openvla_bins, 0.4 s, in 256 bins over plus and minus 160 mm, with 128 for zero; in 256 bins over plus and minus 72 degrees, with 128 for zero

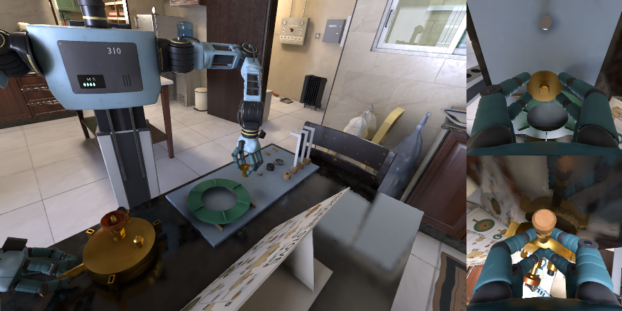R -375 256 479, 66 39 65, -67 -8 73, 14, tips 18 -16 130, 19 14 130, -19 5 130, -19 -5 130. L 51 43 815, -5 86 50, 71 39 -59, 40, tips 19 28 131, 19 -28 131, -19 -27 131, -19 27 131. Base. Camera 1302, 5 -86 -51

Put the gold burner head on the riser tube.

128 128 128 128 128 128 0 128 128 128 128 128 128 128 128 128 128 128 128 80 123 69 129 118 121 57 128 128 128 128 128 128 128 128 128 128 128 128 128 128 128
